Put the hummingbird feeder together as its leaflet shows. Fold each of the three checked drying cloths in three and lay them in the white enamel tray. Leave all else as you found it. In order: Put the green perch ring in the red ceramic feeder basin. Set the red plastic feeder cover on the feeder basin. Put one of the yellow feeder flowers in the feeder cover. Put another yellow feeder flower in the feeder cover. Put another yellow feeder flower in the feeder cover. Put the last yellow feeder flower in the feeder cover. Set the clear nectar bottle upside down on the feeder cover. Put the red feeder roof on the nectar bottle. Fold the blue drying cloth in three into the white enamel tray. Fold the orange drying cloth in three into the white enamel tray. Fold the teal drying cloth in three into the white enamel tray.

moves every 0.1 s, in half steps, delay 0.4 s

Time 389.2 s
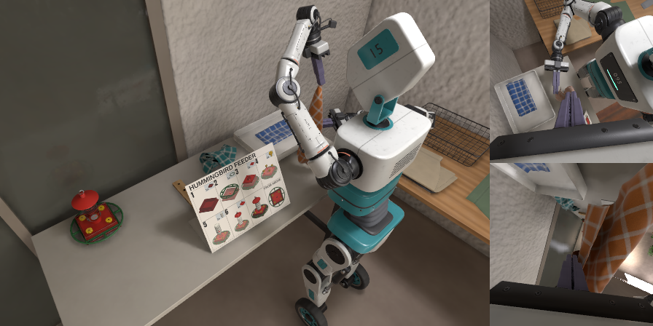C543 R575717543402500479521516404002e716718554 L579655531533594495536482408002e535631474

R511488527508502491500 L489502509510496503500
R513484532508502491500 L487502512512496505500
R511484533508500491500 L486504514513494506500
R513486534508500491500 L484504515513494506500
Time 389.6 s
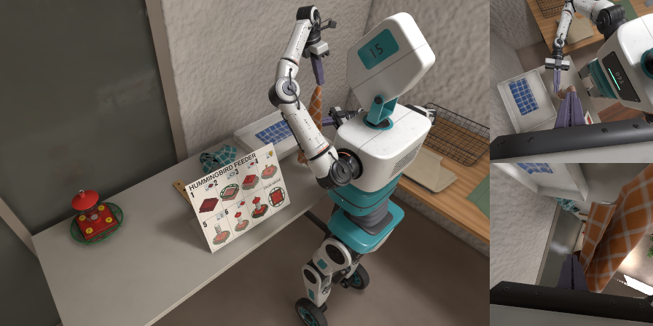C543 R576716545402503479522517404002e717715556 L578656532532595498537485408002e534631473

R513484534508500491500 L484502515513494506500
R513484534509500492500 L486502514513494506500
R513486534509500492500 L484504515515494504500
R513484532508500491500 L484504515515494504500
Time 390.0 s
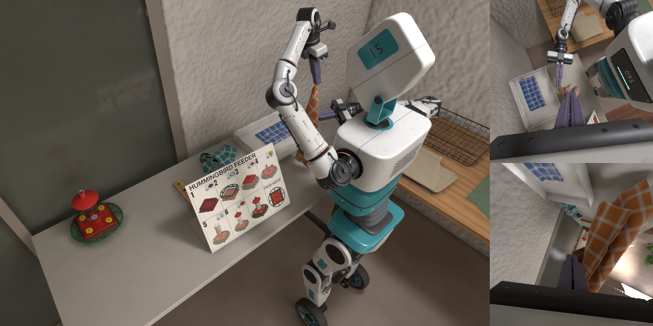C543 R578712552403511480522521405002e719704560 L575657534528596507541495409002e532631470

R513482532509502489500 L484504515513494506500
R514480530510500488500 L484502515513494506500
R514480527510500488500 L486502514513496506500
R512480529512500486500 L484504515512496505500
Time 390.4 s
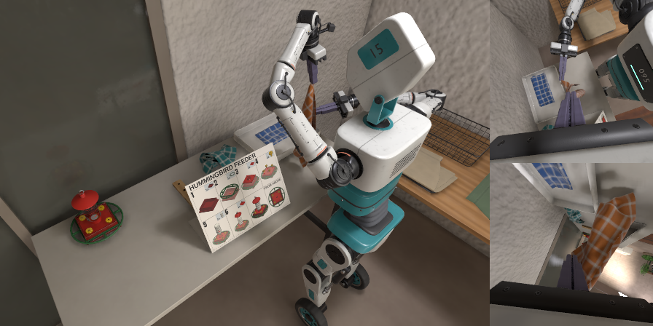C543 R581709560404519480524526406002e721695561 L572657538524595518545506411002e529630467

R512478529513500488500 L487506515509496505500
R512476529512500486500 L487506515507496504500
R515478529512500486500 L487506515507496504500
R515478529512502486500 L487506515509496502500
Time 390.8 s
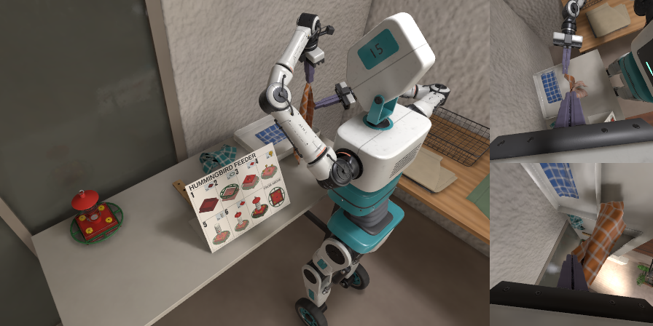C543 R584705566406529483526530408002e721688562 L569658541519594528548516414002e526631463

R515478529512502486500 L488506514509496502500
R514478527513500485500 L488504514507498504500
R512478529513500485500 L488506514507498504500
R514478530512500486500 L487506515507496504500
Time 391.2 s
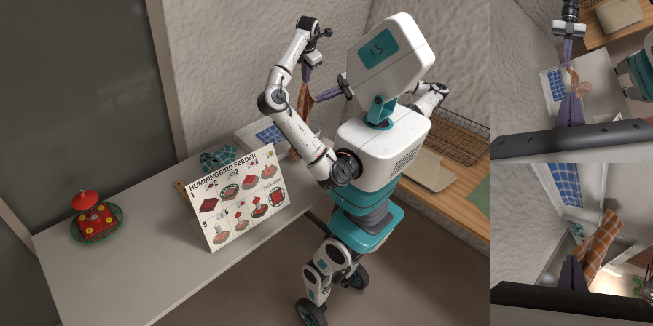C543 R588700573410540486530536411002e720687563 L566659544516593534550523416002e525631462

R514478527512500486500 L487506515507496504500
R513474524513500488500 L487504515507498504500
R512474526513500488500 L488506514507498504500e496498492
R509472523513502485500 L488506514509496502500
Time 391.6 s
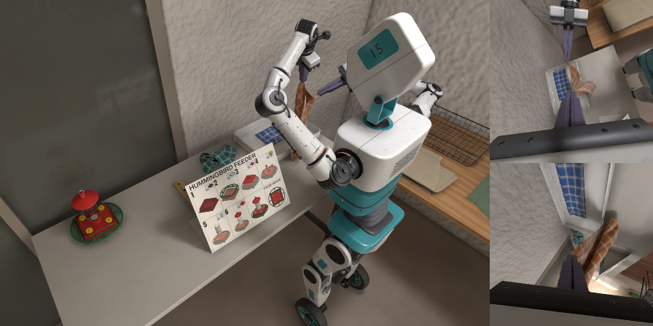C543 R591695579415551491533540415002e716690567 L563661548513591540551529419002e523632461

R506468518513502485500 L488504514509496502500
R504466517513500485500 L487506515507496504500
R506468518513500485500 L487506515507496504500
R506468518513500485500 L490504515507498504500
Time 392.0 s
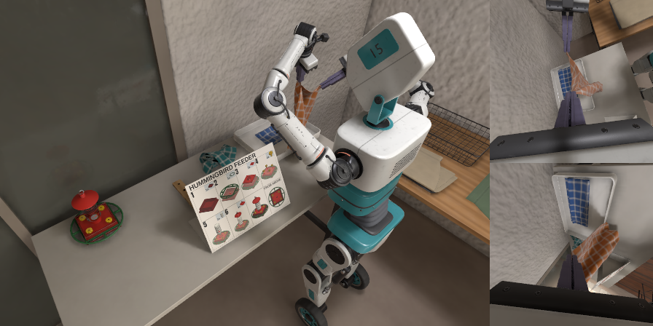C543 R594690585420560496538544419002e709691571 L561662551510589545552534422002e522633460

R504466517513500485500 L488504514507498504500
R504464517513500485500 L487504515509496502500
R504466517513502485500 L487506515509496502500
R504466517514502486500 L488506514507498504500
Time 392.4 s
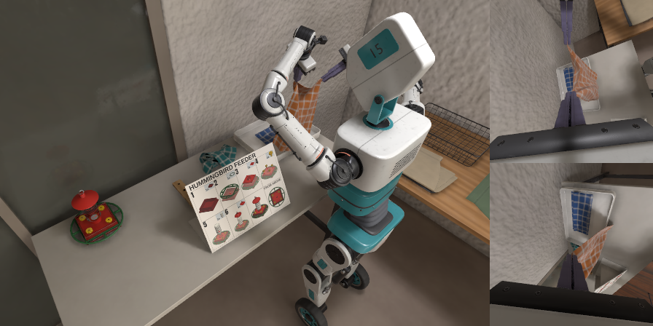C543 R595682589428569502543547423002e698689578 L558663554506586550553540425002e521633459

R504466517514500486500e465456507 L488506514507498504500
R506466518513500485500e480448502 L490504512506498502500
R504466517512500486500e483446499 L491504511504498501500
R504472514509500489500e486460498 L492502509504498501500
